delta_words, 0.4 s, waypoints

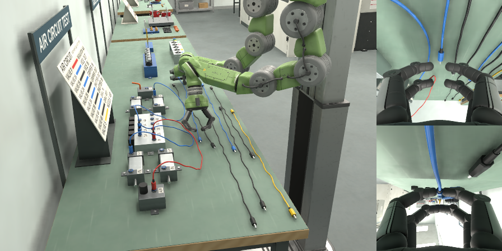R -83 673 2048, -22 57 79, -96 0 -27, 7, tips 19 -11 130, 18 13 131, -18 5 131, -18 -4 131. L 19 663 1300, 7 90 -43, 99 0 15, 20, tips 18 18 131, 18 -18 131, -18 -18 131, -18 18 131. Base. Camera 709, -2 44 90, 100 4 0

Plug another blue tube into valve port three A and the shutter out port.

R right 0 close 7t500518488i500472479m500473477r500527476 L right 2 down 7 near 1 tipnear 16 cw 1 tipright 2 close 1t499500500i500500500m500501500r500500500 B500500500
